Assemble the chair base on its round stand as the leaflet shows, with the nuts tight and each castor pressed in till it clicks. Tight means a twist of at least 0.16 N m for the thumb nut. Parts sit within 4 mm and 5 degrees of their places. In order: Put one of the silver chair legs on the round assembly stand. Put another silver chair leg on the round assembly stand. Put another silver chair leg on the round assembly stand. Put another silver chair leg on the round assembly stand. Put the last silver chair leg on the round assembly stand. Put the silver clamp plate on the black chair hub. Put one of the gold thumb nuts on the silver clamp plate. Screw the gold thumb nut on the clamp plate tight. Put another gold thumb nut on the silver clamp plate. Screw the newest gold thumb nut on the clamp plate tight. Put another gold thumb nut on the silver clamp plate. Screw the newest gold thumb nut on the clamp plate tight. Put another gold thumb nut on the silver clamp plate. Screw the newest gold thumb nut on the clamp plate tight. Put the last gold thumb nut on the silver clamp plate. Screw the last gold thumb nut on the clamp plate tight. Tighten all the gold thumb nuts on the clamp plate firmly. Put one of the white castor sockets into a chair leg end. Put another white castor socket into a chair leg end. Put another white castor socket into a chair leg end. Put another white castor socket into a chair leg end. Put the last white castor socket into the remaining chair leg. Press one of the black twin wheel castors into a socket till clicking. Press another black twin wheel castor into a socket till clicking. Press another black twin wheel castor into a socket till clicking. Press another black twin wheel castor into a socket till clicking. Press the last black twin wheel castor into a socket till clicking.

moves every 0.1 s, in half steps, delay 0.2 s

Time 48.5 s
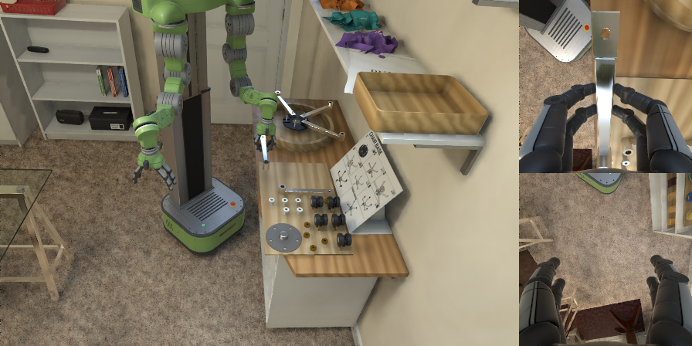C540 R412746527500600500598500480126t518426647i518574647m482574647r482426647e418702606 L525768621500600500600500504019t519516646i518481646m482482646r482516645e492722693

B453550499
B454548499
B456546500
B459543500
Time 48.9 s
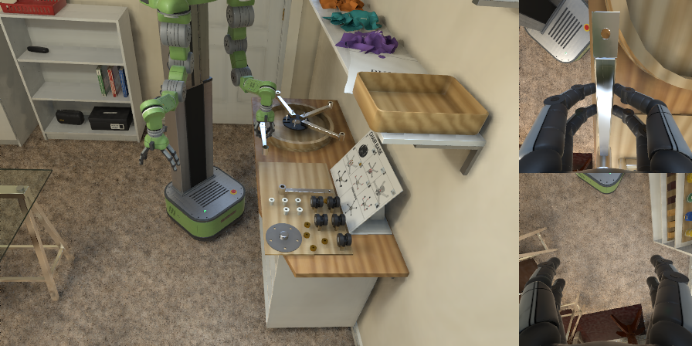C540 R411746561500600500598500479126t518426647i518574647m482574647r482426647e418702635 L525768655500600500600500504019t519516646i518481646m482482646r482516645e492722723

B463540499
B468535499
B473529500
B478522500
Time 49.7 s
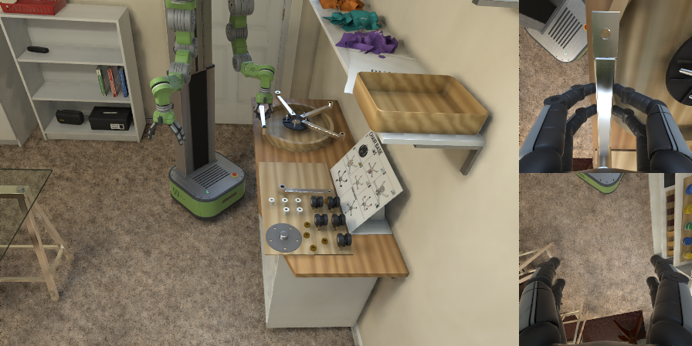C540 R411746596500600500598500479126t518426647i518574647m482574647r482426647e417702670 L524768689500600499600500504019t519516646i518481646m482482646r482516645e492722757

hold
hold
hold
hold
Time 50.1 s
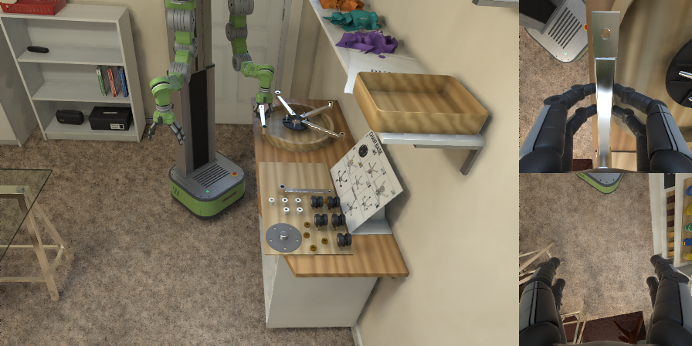C540 R411747595500600501598500479126t518426647i518574647m482574647r482426647e417702670 L524768688500600500600500504019t519516646i518481646m482482646r482516645e492722757

L504484507497514500500
L511472508499532499500
L519476513500558500500
L524486518500580500500
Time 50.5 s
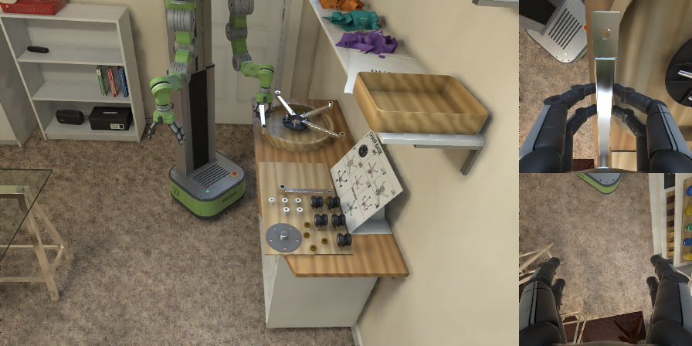C540 R411746596500600500598500479126t518426647i518574647m482574647r482426647e417702670 L525766689500600499600500496019t519516646i518481646m482482646r482516645e492721757

L527488521500590500500
L529488522499592499500
L527488521499590499500
L526490520500586500500
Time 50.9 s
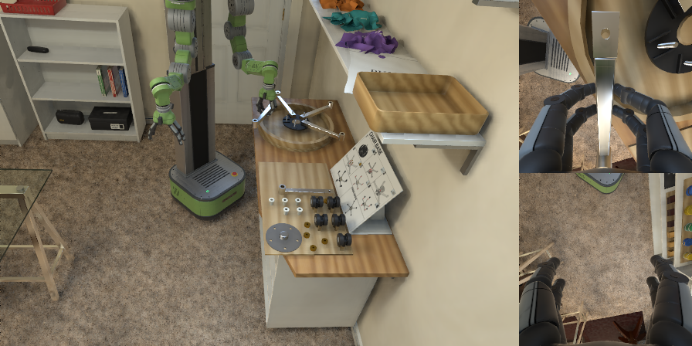C540 R411746595500600500598500479126t518426647i518574647m482574647r482426647e417702670 L530763693500600500580500440019t519516646i518481646m482482646r482516645e492718758

L526492520500582500500
L523494517499574499500
L516502513499558499500m500551460r500453465
L510508510500538500500
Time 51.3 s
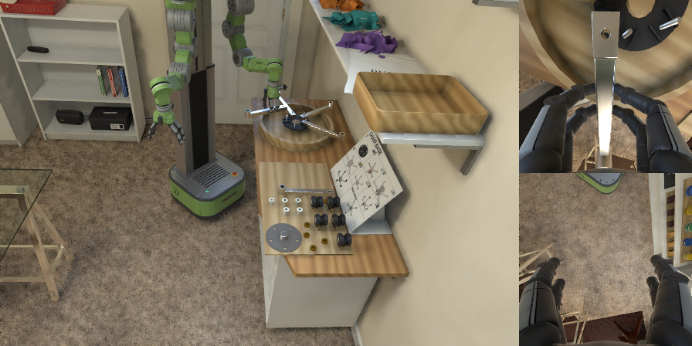C540 R411746595500600500598500479126t518426647i518574647m482574647r482426647e417702670 L536762697500600500529500404019t519516646i518481646m482482646r482516645e493715759

L504508507500520500500
hold
hold
hold
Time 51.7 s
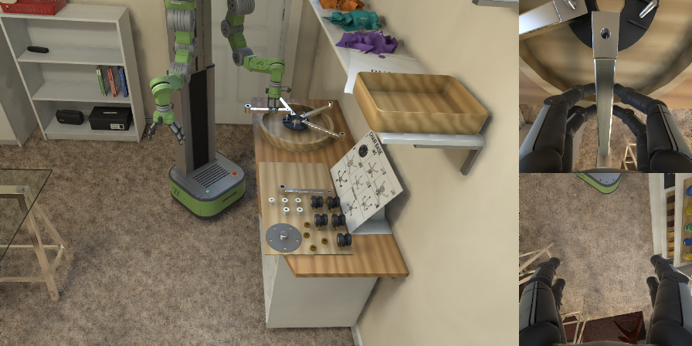C540 R411746595500600500598500479126t518426647i518574647m482574647r482426647e417702670 L538763698500600499504499400019t519516646i518481646m482483646r482516645e493715759

L500498503
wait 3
L501500499501502501500
L503504497
L501506499500502500500
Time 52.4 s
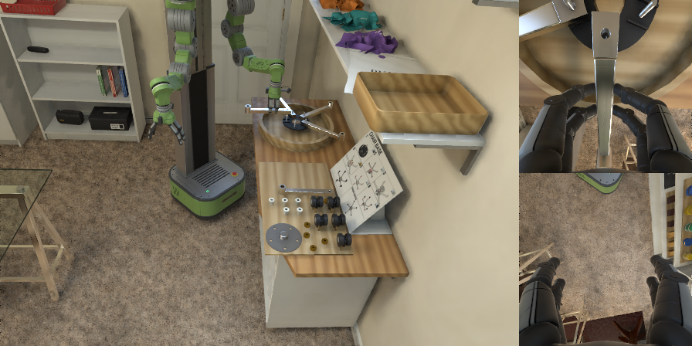C540 R411746595500600500598500479126t518426647i518574647m482574647r482426647e417702670 L538764698500600500504500400019t519516646i518481646m482483646r482516645e493715759

L499508501
L499512501
L499514501
L500508503
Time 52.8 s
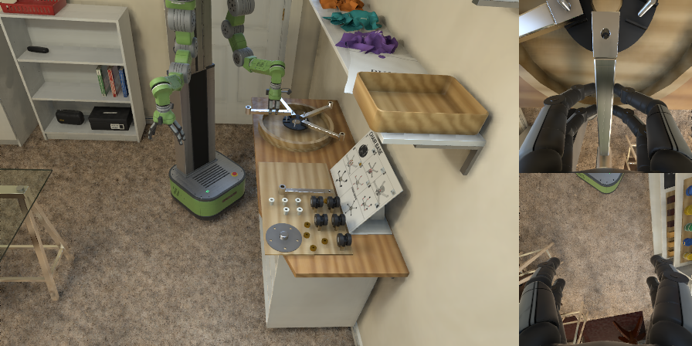C540 R411746595500600500598500479126t518426647i518574647m482574647r482426647e417702670 L539766697500600500503500400019t519516646i518481646m482483646r482516645e493716759

hold
hold
hold
L499518501
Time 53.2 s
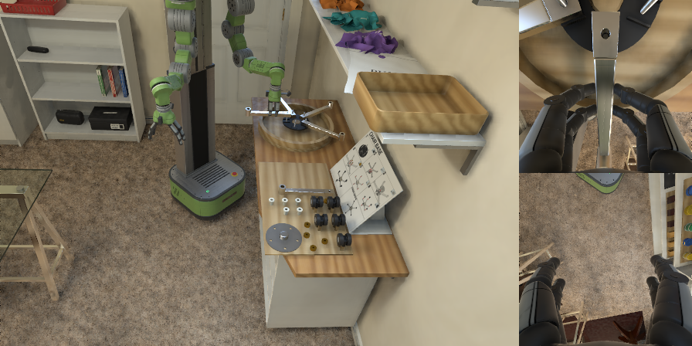C540 R411746595500600500598500479126t518426647i518574647m482574647r482426647e417702670 L539768697500600500503500400019t519516646i518481646m482483646r482516645e493716759

L499540501
L499540504
L500528503
L500514503
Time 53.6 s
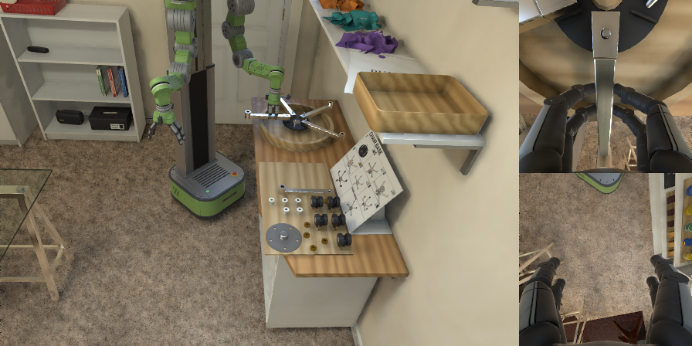C540 R411746595500600500598500479126t518426647i518574647m482574647r482426647e417702670 L539775697500600500503500400019t519516646i518481646m482483646r482516645e493718759

Lm500551459
hold
hold
Lt500479490i500530485m500531484r500472486
Lt500499500i500501500m500501500r500499500
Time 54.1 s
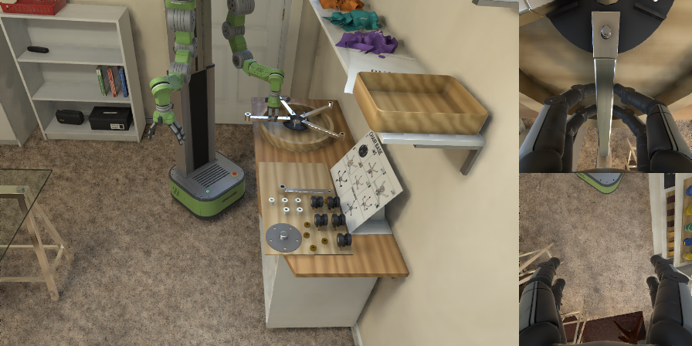C540 R411746595500600500598500479126t518426647i518574647m482574647r482426647e417702670 L539777697500600500503500400019t519516646i518481646m482483646r482516645e493719759

Lt500501500i500499500m500499500r500501500
L499494501t500501500i500499500m500499500r500501500
L499480501t500501500i500499500m500499500r500501500
L500464503t500502500i500498500m500498500r500501500
L500458503t500506500i500495500m500494500r500506500
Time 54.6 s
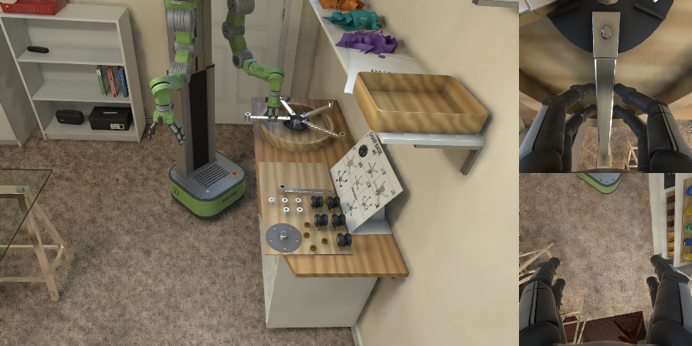C540 R411746595500600500598500479126t518426647i518574647m482574647r482426647e417702670 L539776697500600500503500400024t519519646i518479647m482480647r482519646e493718759

L499460501
L499476501i500497500m500496500r500506500
Lt500502500
hold
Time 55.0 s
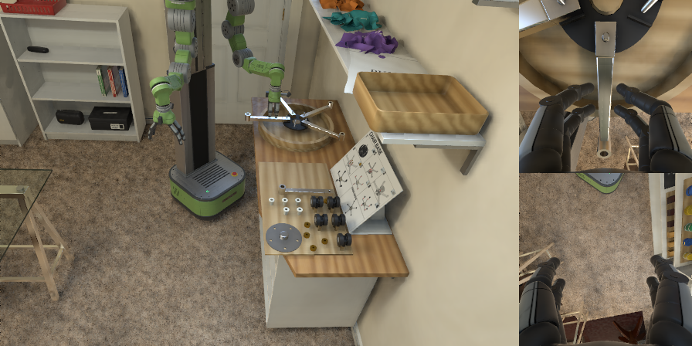C540 R411746595500600500598500479126t518426647i518574647m482574647r482426647e417702670 L539767697500600500503500400034t519524646i518474647m482475647r482524646e493716759

hold
hold
B503497500
B507493500
B511488500
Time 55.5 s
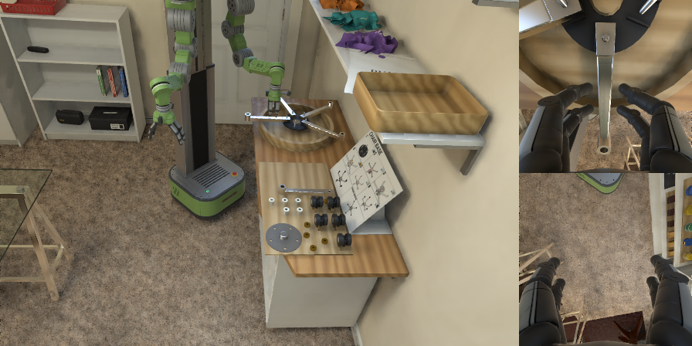C540 R411746595500600500598500479126t518426647i518574647m482574647r482426647e417702669 L539767697500600500503500400036t519526646i518474647m482474647r482526646e493716758

B516483500
B521479500
B525474500
B529470500
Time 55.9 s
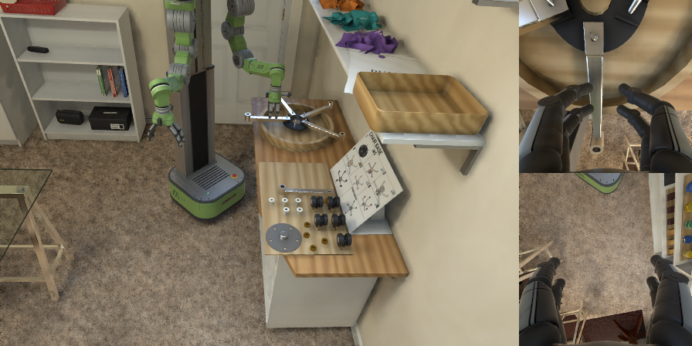C540 R411746588500600500598500479126t518426647i518574647m482574647r482426647e418702660 L539767690500600500503500400036t519526646i518474647m482474647r482526646e493716748

B533466500
B536463500
B539459500
B542456500
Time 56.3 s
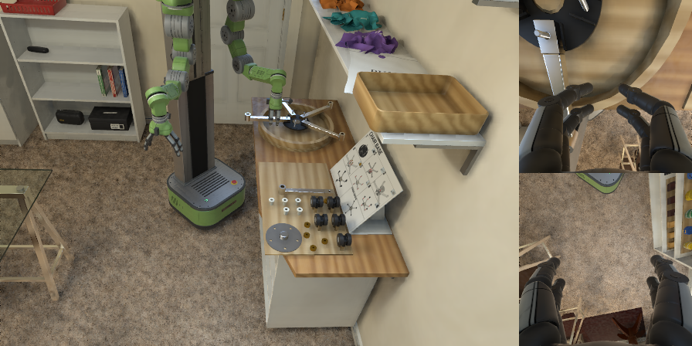C540 R411746565500600500598500479126t518426647i518574647m482574647r482426647e418702639 L539767667500600500503500400036t519526646i518474647m482474647r482526646e494716728

B545454501
B547452501
B549450500
B549449500
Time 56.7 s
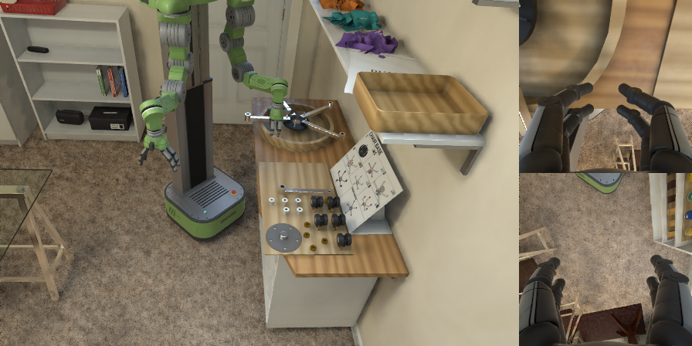C540 R412746541500600500598500479126t518426647i518574647m482574647r482426647e418702611 L539767643500600500503500400036t519526646i518474647m482474647r482526646e494716700

B550449500
B550448500
B550448500
B550449500
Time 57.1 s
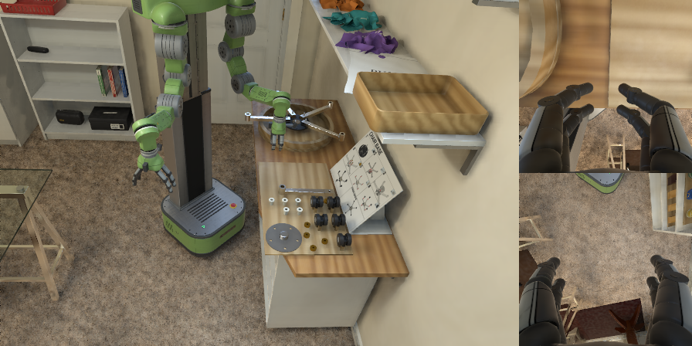C540 R412746510500600500598500479126t518426647i518574647m482574647r482426647e419702580 L540767612500600500503500400036t519526646i518474647m482474647r482526646e495716669

B549451500
B547452500
B544454501
B542456501
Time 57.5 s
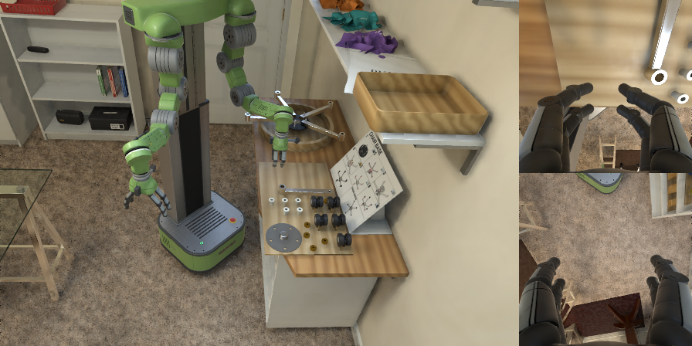C540 R413747478500600501598500479126t518426647i518574647m482574647r482426647e420702550 L541767580500600500503500400036t519526646i518474647m482474647r482526646e495716639

B539459500
B536463500
B533467500
B529470500
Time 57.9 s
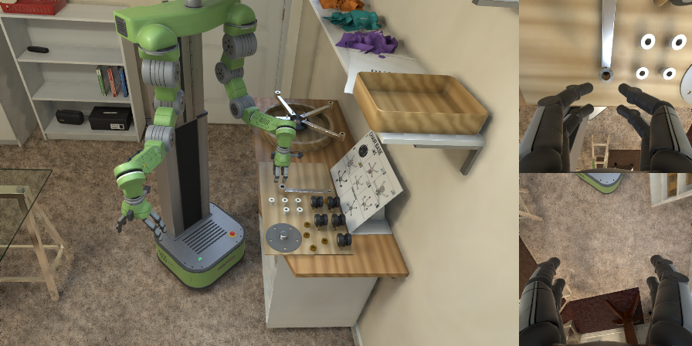C540 R414747452500600500598500480126t518426647i518574647m482574647r482426647e420702525 L541767555500600500503500400036t519526646i518474647m482474647r482526646e496716614

B525474500
B521479500
B516484500
B511488500
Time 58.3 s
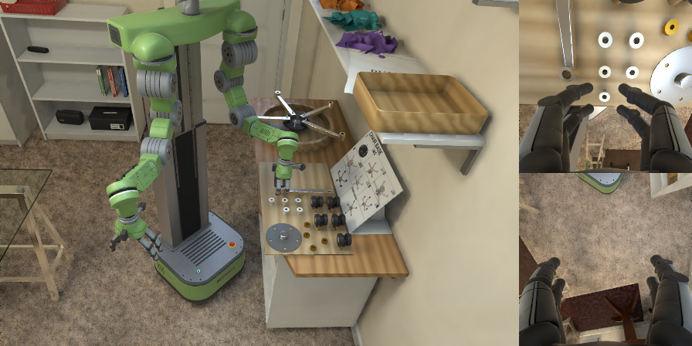C540 R414747435500600501598500480126t518426647i518574647m482574647r482426647e421702509 L542767537500600500503500400036t519526646i518474647m482474647r482526646e496716598

R500496506 B506493500
hold
hold
hold
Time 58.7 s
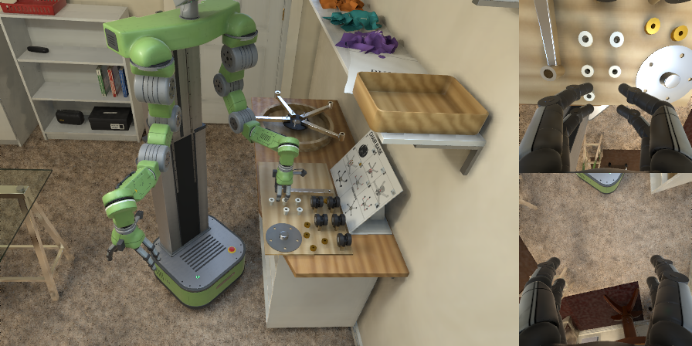C540 R414747429500600501598500480126t518426647i518574647m482574647r482426647e421702504 L542767531500600500503500400036t519526646i518474647m482474647r482526646e496716593

hold
hold
L520500514
L544500535
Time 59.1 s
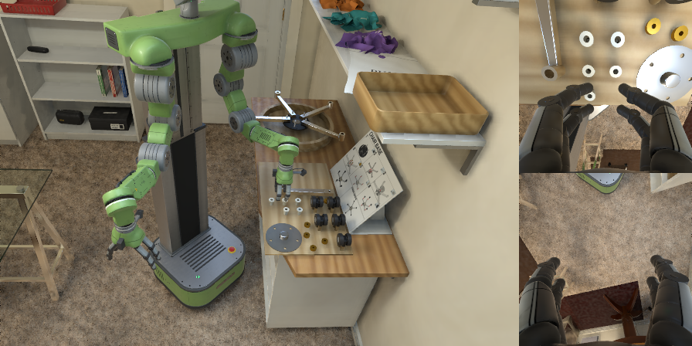C540 R414746430500600500598500480126t518426647i518574647m482574647r482426647e421702504 L542767532500600500503500400036t519526646i518474647m482474647r482526646e496716593

L571500556
L591498570500502500500
L601498577
L603500578
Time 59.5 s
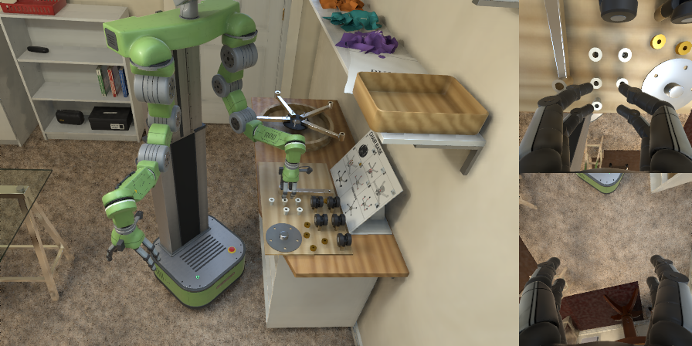C540 R414746429500600500598500480126t518426647i518574647m482574647r482426647e421702504 L556767542499600500503500400036t519526646i518474647m482474647r482526646e499715593

L598508574501502499500
L586516564
L557528545
L530536524
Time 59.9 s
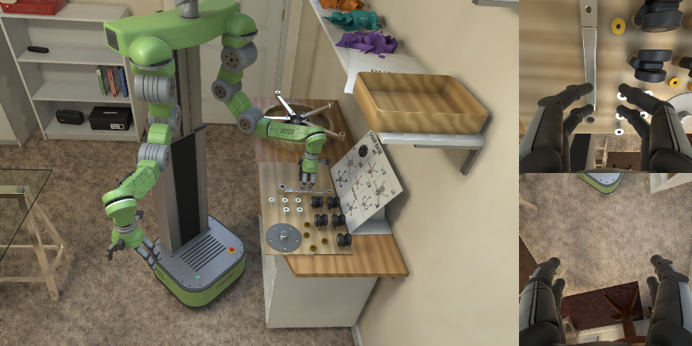C540 R414746429500600500598500480126t518426647i518574647m482574647r482426647e421702504 L575769556499600500502500400036t519526646i518474647m482474647r482526646e509714592

L510526510
L501510504
hold
hold
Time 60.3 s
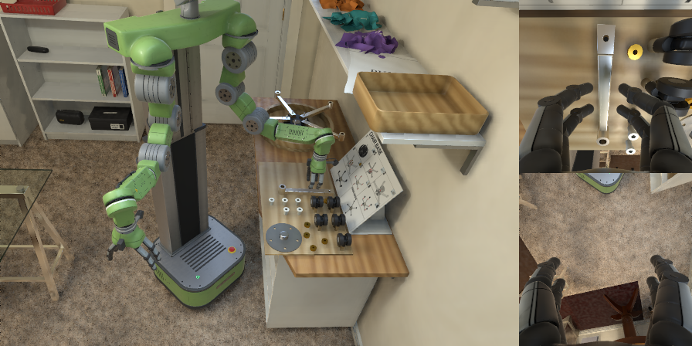C540 R414746429500600500598500480126t518426647i518574647m482574647r482426647e421702504 L581775561499600500501500400036t519526646i518474647m482474647r482526646e511715592

hold
hold
L501518504499502499500t500499500i500503499m500503499r500498500
L501536504t500493498i500510497m500511497r500490497
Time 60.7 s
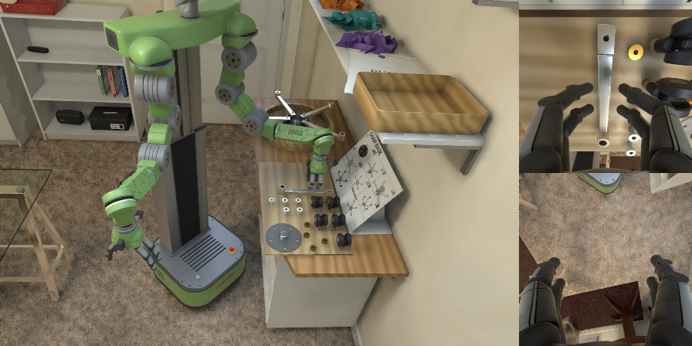C540 R414746429500600500598500480126t518426647i518574647m482574647r482426647e421702504 L581775560500600500501500400036t519526646i518474647m482474647r482526646e511715592

L500546503t500498499i500503499m500504499r500497499
L500544503t500501501i500498501m500498501r500501501
L500536503
L499528501t500502501
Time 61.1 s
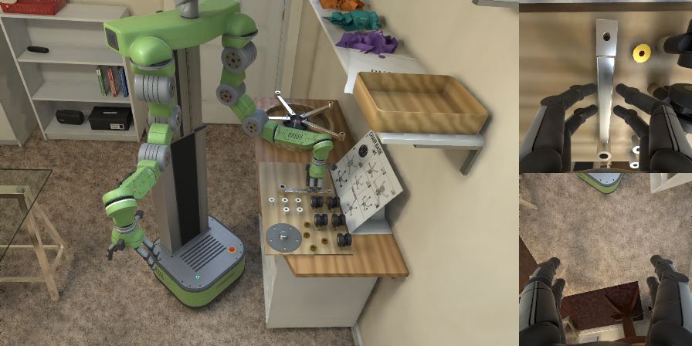C540 R414746429500600500598500480126t518426647i518574647m482574647r482426647e421702504 L581784561500600500501500400028t519523646i518479645m482479645r482522645e511717592

L499514501
hold
hold
hold
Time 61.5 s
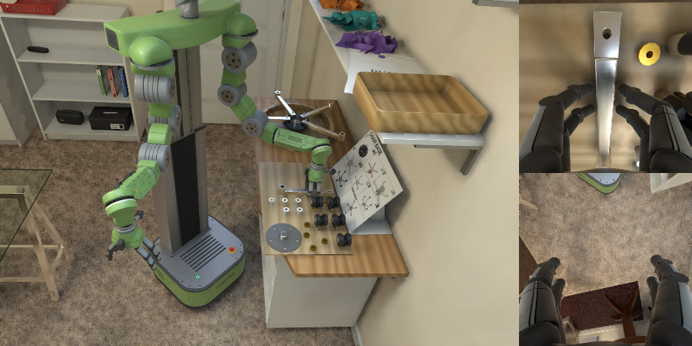C540 R414746429500600500598500480126t518426647i518574647m482574647r482426647e421702504 L581788561500600500501500400033t519525647i518475647m482476647r482524647e511718592

Lt500494500i500506500m500505500r500495500
Lt500490500i500510500
Lt500495500i500505500m500505500r500494500
Lt500499500m500505500r500494500
Lt500501499i500500499m500505500r500495500
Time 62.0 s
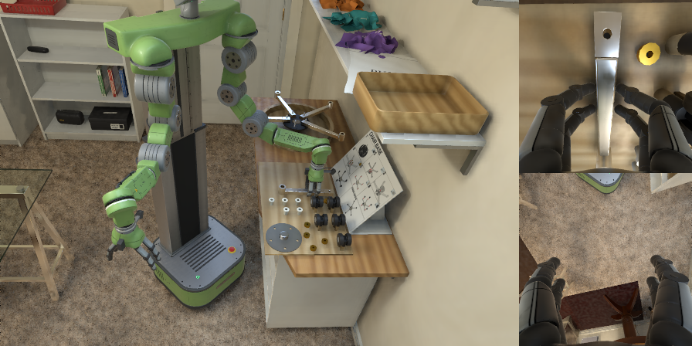C540 R414746429500600500598500480126t518426647i518574647m482574647r482426647e421702504 L581788561500600500501500400023t519519647i518480647m482479647r482520647e511718592

Lt500490497i500514495m500511496r500489496
Lt500474488i500535482m500532483r500467482
Lt500462477i500550465m500548465r500452464
Lt500460474i500552459m500551460r500449459
Lt500462476i500552461m500549462r500451462
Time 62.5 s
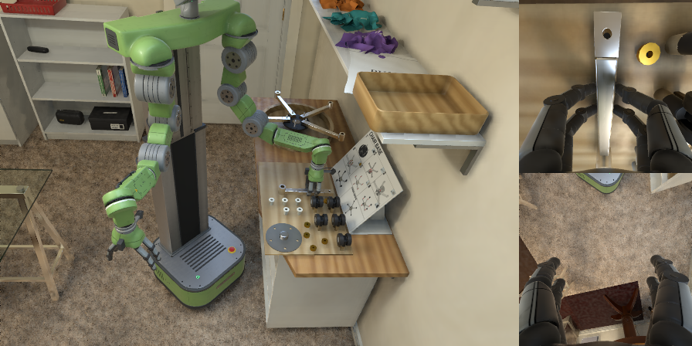C540 R414746429500600500598500480126t518426647i518574647m482574647r482426647e421702504 L581788561500600500501500400020t519518646i518482646m482483646r482517646e511718592

Lm500550461
Lt500462476i500552460r500451462
L499484501
L499462501
L500446520500494500500
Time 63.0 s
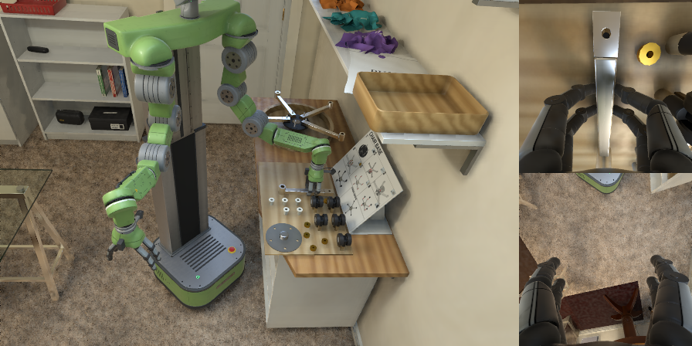C540 R414746429500600500598500480126t518426647i518574647m482574647r482426647e421702504 L581788561500600500501500400019t519517646i518482646m482483646r482516646e510718592

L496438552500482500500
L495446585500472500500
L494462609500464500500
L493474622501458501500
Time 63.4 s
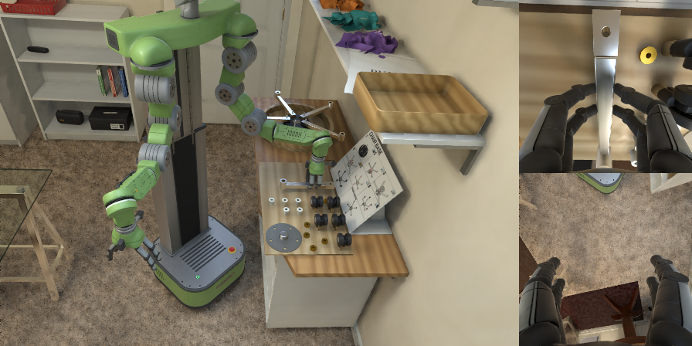C540 R414746429500600500598500480126t518426647i518574647m482574647r482426647e421702504 L581777568501600499509499400019t519516646i518482646m482483646r482516646e507716595

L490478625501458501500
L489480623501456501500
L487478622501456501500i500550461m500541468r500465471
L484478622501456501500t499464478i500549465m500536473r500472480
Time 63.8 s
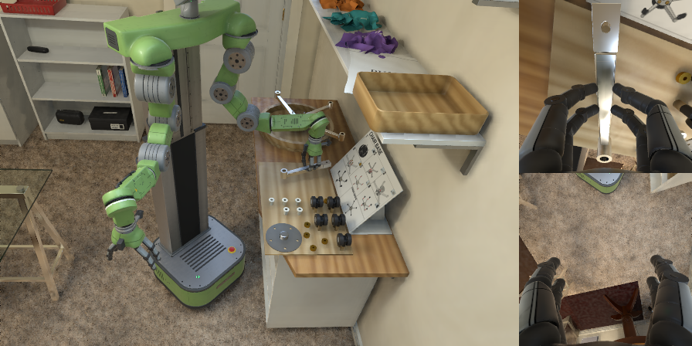C540 R414746429500600500598500480126t518426647i518574647m482574647r482426647e421702504 L579771594501600499539499408018t520517646i518483646m482492642r482501638e501716600

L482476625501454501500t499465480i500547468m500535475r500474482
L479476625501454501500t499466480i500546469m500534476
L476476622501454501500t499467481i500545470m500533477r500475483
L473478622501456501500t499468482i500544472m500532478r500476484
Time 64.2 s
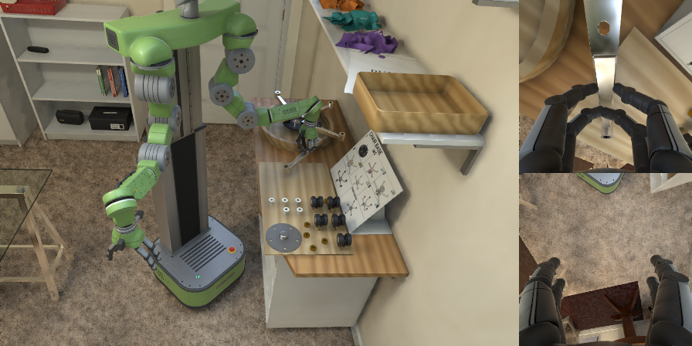C540 R414746429500600500598500480126t518426647i518574647m482574647r482426647e421702504 L575766624501600499571499429019t519517646i518482646m482492642r482501639e501714604

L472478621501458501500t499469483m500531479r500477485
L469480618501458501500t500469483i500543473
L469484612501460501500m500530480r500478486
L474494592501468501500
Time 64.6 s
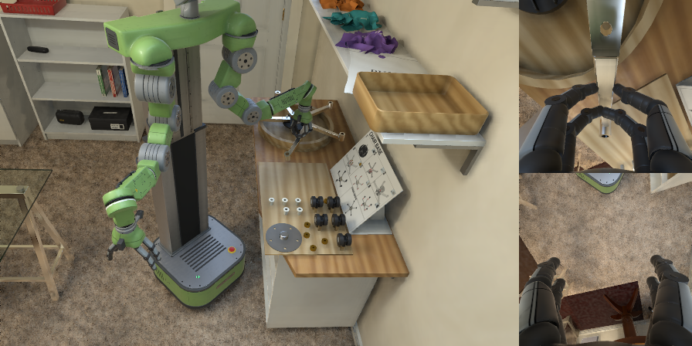C540 R414746429500600500598500480126t518426647i518574647m482574647r482426647e421702504 L570762646501600499588499452019t518517646i518482646m482492643r482501639e504713610

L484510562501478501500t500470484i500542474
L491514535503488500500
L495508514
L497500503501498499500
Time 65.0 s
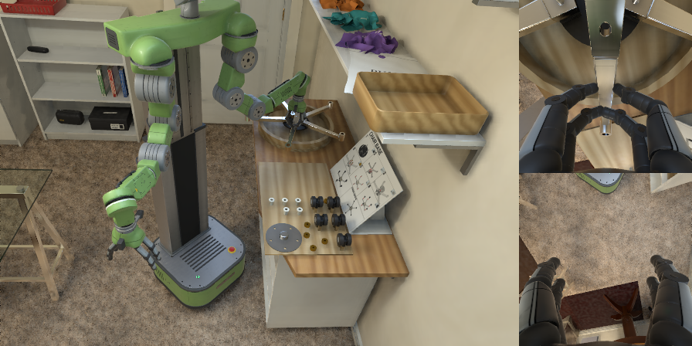C540 R414746430500600500598500480126t518426647i518574647m482574647r482426647e421702504 L566763663500600499596499472019t519517646i518482646m482492643r482501639e507712615

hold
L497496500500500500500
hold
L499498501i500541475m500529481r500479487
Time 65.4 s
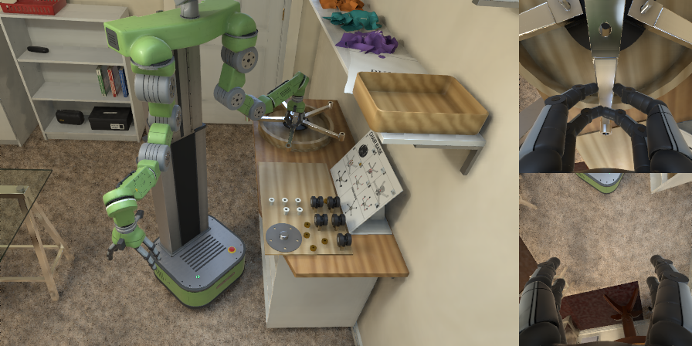C540 R414746429500600500598500480126t518426647i518574647m482574647r482426647e421702504 L565764664501600500596499473019t519517646i518482646m482492643r482501639e507713615

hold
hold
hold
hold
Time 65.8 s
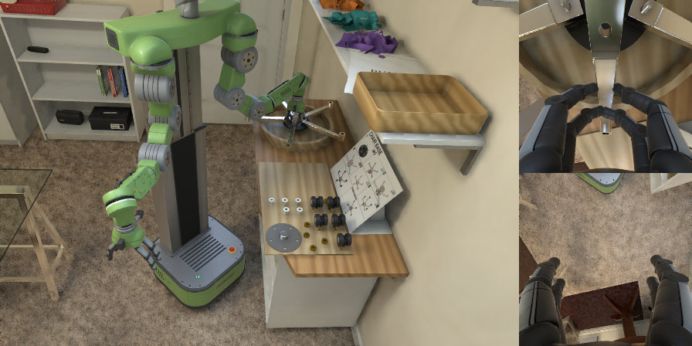C540 R414746430500600500598500480126t518426647i518574647m482574647r482426647e421702504 L565764664501600500596499473019t519517646i518482646m482492643r482501639e507713615

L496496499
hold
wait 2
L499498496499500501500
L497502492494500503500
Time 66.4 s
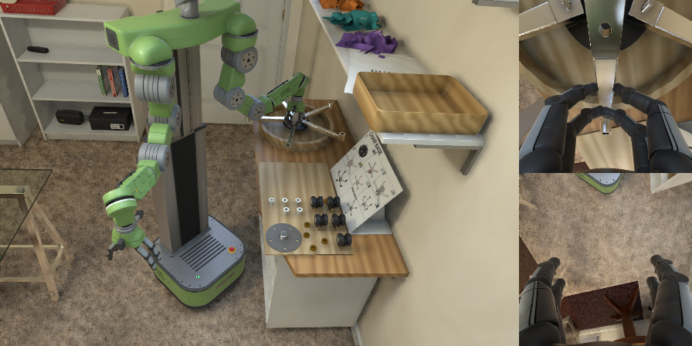C540 R414746430500600500598500480126t518426647i518574647m482574647r482426647e421702504 L565764664501600500596499473019t519517646i518482646m482492643r482501639e506713615

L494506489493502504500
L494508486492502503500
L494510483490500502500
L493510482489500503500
